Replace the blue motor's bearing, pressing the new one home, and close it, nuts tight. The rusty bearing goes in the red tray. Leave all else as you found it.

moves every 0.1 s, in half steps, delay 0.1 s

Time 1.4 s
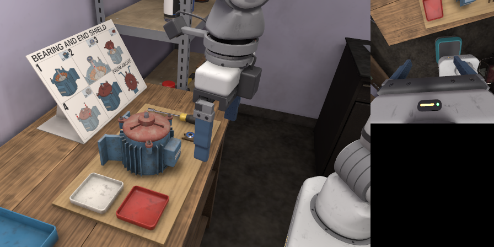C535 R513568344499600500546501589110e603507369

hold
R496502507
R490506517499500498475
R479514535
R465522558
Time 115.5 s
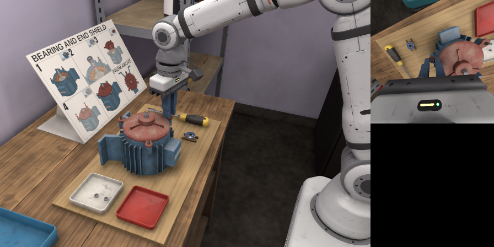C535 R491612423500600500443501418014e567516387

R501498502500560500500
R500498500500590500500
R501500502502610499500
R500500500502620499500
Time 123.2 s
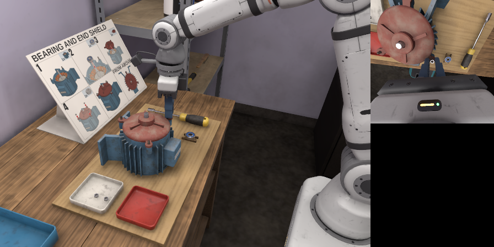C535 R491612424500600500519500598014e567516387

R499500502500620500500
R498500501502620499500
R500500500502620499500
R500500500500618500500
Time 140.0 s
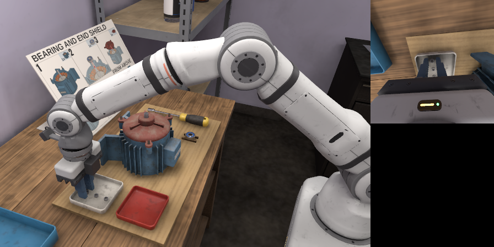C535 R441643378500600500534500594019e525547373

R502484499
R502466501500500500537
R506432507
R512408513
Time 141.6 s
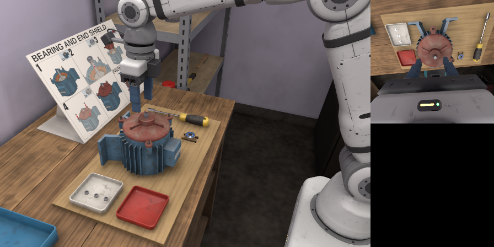C535 R475597410500600500534500594056e561518383

R503522503
hold
hold
hold
hold
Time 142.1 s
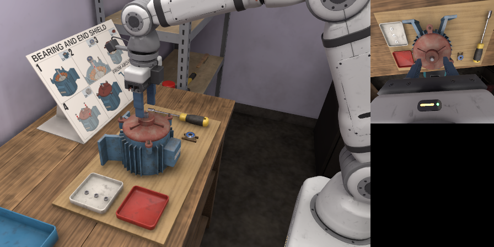C535 R476600411500600500534500594056e561518384

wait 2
R502502499
R502508499
R500518500
R500528500
R500534500
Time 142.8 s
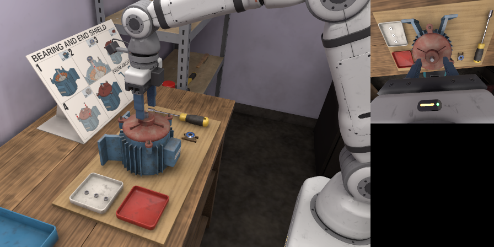C535 R476602411500600500534500594056e561519384

R502532499
R500522500
R500512500
hold
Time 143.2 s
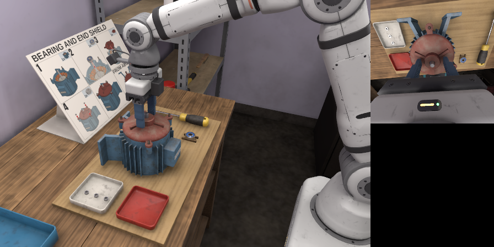C535 R476609411501600500534500594056e559519384

hold
R502500499500502500460
R500500500500502500460
R500500500500500500460
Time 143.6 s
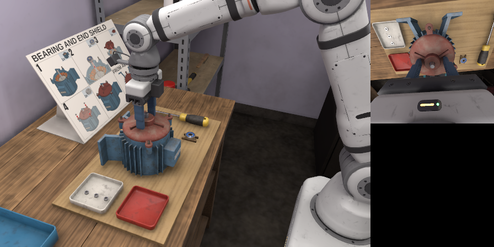C535 R476609411500600500534500594056e559520384

R500498500500500500460
R500498500501500502460
R498498501499500502490
R498498501500500500490
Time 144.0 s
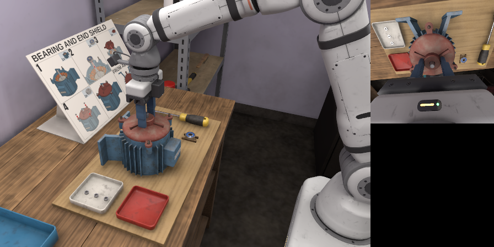C535 R477609411500600500534500594042e559519384

R498498501500500500490
hold
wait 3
R498490501
R498480501
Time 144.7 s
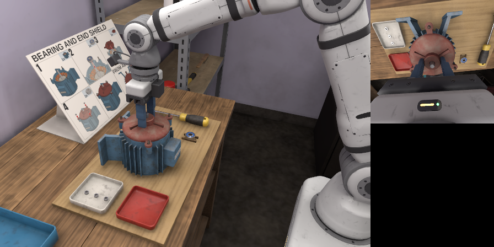C535 R477609411500600500534500594042e559520384

R498470501
R500460500
R498448501
R498426501
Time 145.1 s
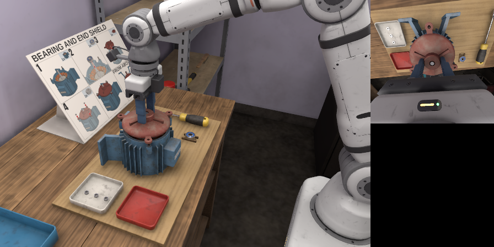C535 R476605411501600500534500594042e560519384

R499404502
R500390506501502502500
R501384518501506502500
R503386532500512500500
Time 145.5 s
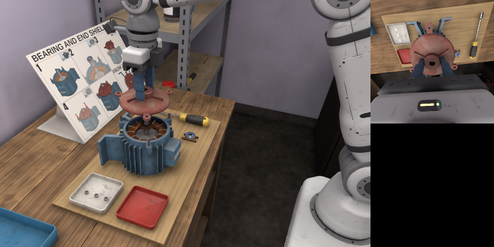C535 R476587412500600500535500594042e563517383

R502394551500520500500
R503408568501530502500
R506432586501536502500
R507464598500540500500
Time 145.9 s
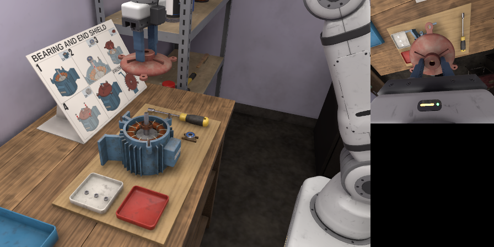C535 R477567424500600500551500586042e562519387

R507510598502542499500
R506548588502542499500
R507576567500542500500
R506590548500540500500
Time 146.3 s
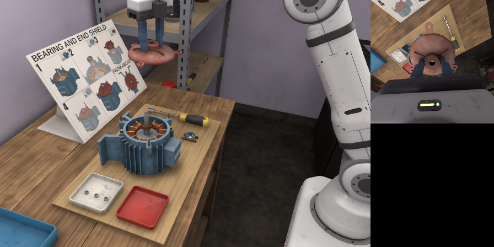C535 R478572443500600500574500567042e558523396

R505602532502534499500
R506604519502526499500
R505604511500518500500
R504606507500510500500
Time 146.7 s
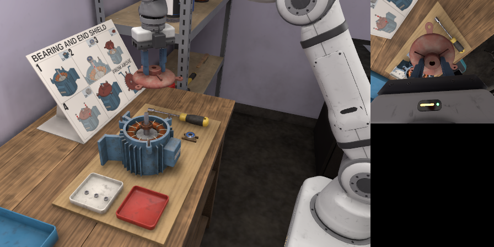C535 R479595450500600500588500548042e556525400

R502606501500504500500
R503606497
R503604497
R503600497
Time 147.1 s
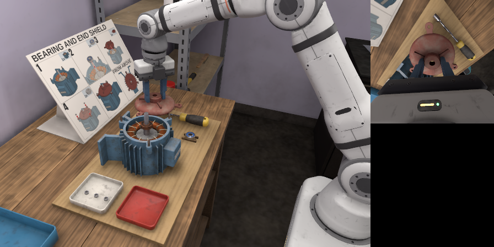C535 R479619451500600500589500545042e553529403

R501584498
R501562498
R501534498
R503516497
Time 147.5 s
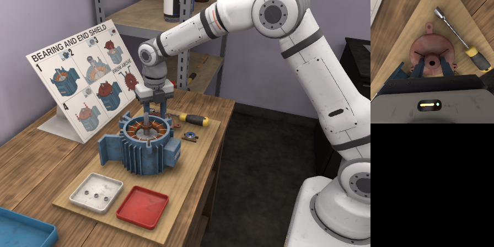C535 R479637451501600500589500546042e548534406

hold
hold
hold
R501500498500500500514
hold
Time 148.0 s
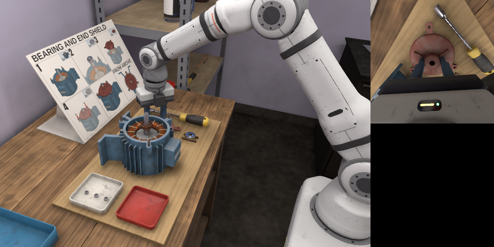C535 R479638451500600500589500545042e547535407

hold
R500500500
hold
hold
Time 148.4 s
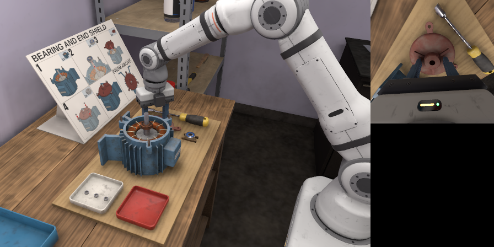C535 R479638451500600500589500545056e547535407

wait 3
R502484499
R502464499500500500492
R499430498500498500500
R498404492500494500500
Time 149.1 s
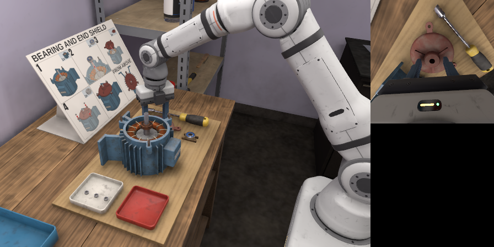C535 R479635450500600500589500546056e548534406

R498384480500482500500
R498378463500468500500
R496384443500452500500
R494398421500438500500
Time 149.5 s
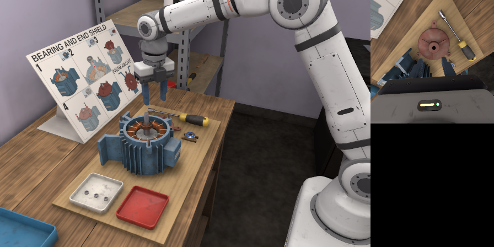C535 R479612446500600500583500556048e554527400

R494422398500434500500
R494448385499436498500
R494484385499450498500
R494512398498466499500
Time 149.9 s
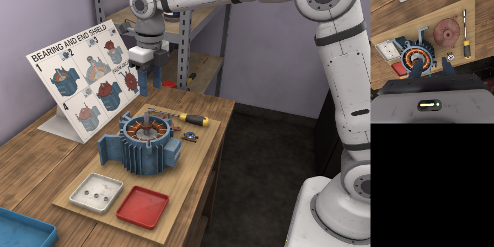C535 R477596426500600501550500587048e560520389

R497528430498482501500
R499530467498492501500
R500520492
R499508498
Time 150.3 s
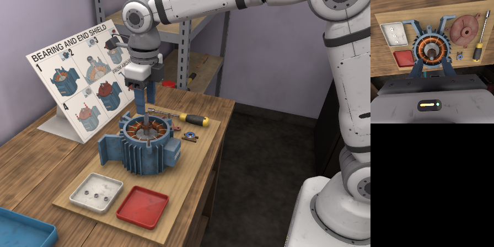C535 R476600411500600500534500594048e562518384

hold
hold
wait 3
R500504500
R500510500
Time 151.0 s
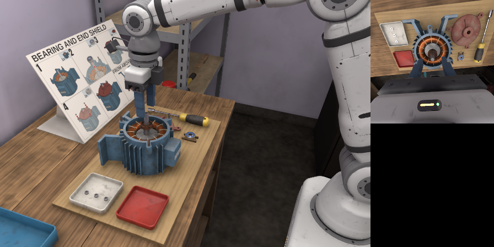C535 R476601411500600500534500594048e561518384

R501526502
R501540502
R500548500
R500544500
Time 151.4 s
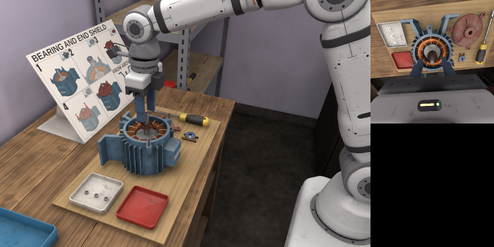C535 R476606411500600500534500594048e560519384

R500530500
R502518499
hold
hold
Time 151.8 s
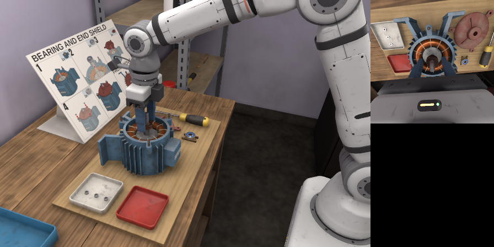C535 R476613411500600500534500594048e558520385

hold
R500500500500500500460
R500500500500500500460
R500500500500500500460
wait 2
R500500500500500500460
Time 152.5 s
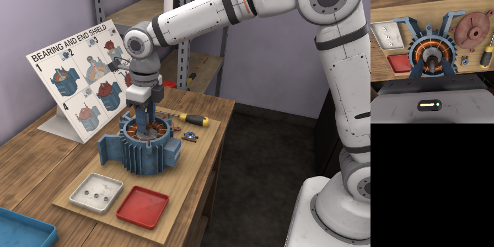C535 R476613411500600500534500594041e558520385

R500500500500500500463
hold
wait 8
R500494500
R500486500
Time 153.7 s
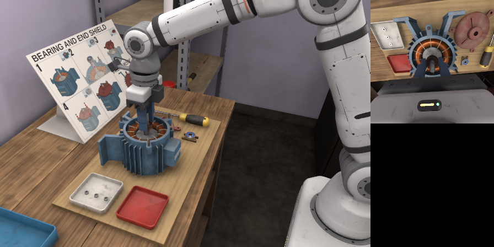C535 R476613411500600500534500594031e558520385

R500468500
R500444500
R499418498
R498400494
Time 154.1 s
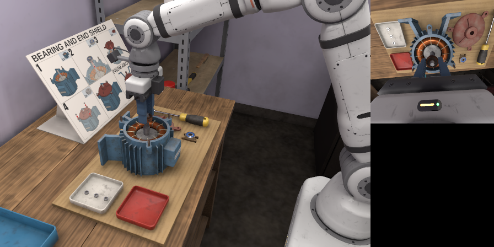C535 R476605411500600500534500594031e560519384

R500398479
R503416460
R503462437
R504508418
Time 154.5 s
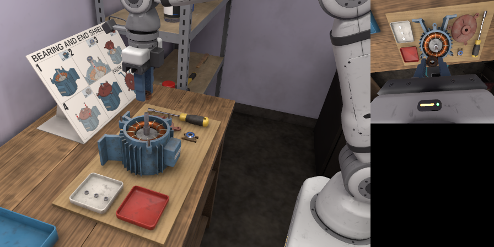C535 R476586405500600500534500594031e564516381

R505552409
R505578407500500500500
R504594412
R504602418
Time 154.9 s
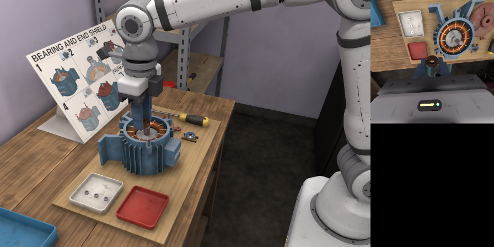C535 R477598387500600500534500594031e566515375

R506608426
R506610434
R503606445
R502598458
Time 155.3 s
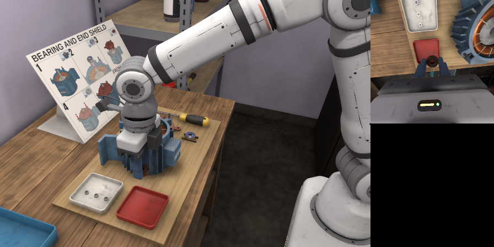C535 R478621372500600500534500594031e560518371

R503574474
R502546487
R501520496
hold
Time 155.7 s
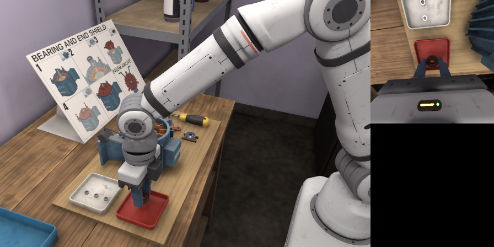C535 R478635367500600500534500594031e553522368

hold
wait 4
R500508500
R500518500
R499530498
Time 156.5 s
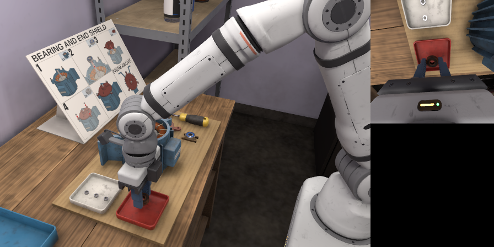C535 R478636367500600500534500594031e552522368

R499536498
R501530498
R500520500
hold
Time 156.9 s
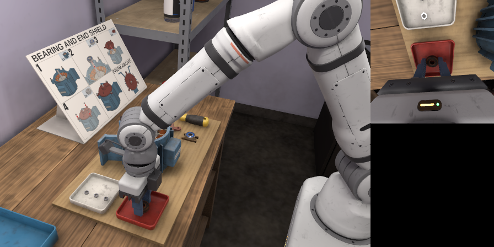C535 R478642366500600500534500594031e549524368

R500502500
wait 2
R500502500500500500511
R500500500
hold
